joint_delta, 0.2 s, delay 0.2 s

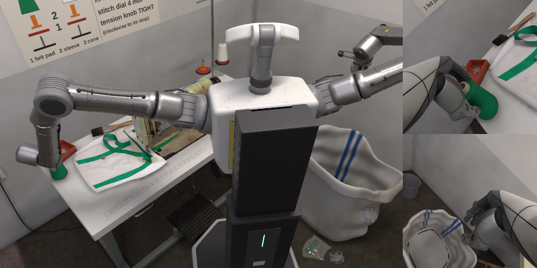R joints 46 129 -58 125 -102 49 -111, 400 -535 1032, 0 0 -100, 78 -62 0, 25, tips 15 30 134, 26 71 135, 7 72 135, -11 43 71. L joints 45 117 -125 95 76 34 30, 246 816 847, 14 3 -99, -96 -23 -14, 49, tips 13 -17 134, 26 -82 135, 7 -82 135, -11 -45 62. Torso joints 686. Base. Camera -714 240 1776, 75 -5 -66, -10 -99 -4

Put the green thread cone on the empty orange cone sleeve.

R500501499500500498500500t500499500m500500500r500500500 L581539461514437461536485t500485498i500508498m500508498r500499498 B500500500
